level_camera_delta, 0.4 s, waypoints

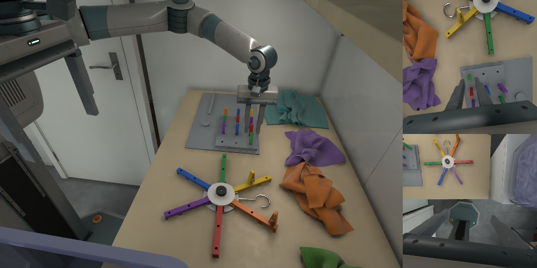R -252 234 322, 0 100 0, -32 0 -95, 128. L 174 501 661, 0 100 -1, -99 0 16, 30. Base. Camera 592, -2 62 79, 100 3 0

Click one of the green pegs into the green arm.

R500500500500500500500 L501541497501500500500 B500500500
